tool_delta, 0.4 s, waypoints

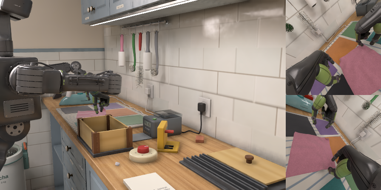R -247 351 1531, -5 99 10, 47 -7 88, 11, tips 15 28 124, 15 66 126, 7 43 74, -10 40 66, -21 39 59. L -304 310 1698, 3 99 -10, -100 3 -6, 27, tips 15 -17 124, 15 -76 125, 6 -44 74, -10 -40 66, -22 -39 60. Base. Camera 406, 0 17 99, 100 1 0

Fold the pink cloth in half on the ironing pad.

R513494499497504535505t500497500i499504500m500500499r500500500l500500501 L512504515500507496499t500500500i500500500m501500500r500500500l500500500 B500500500
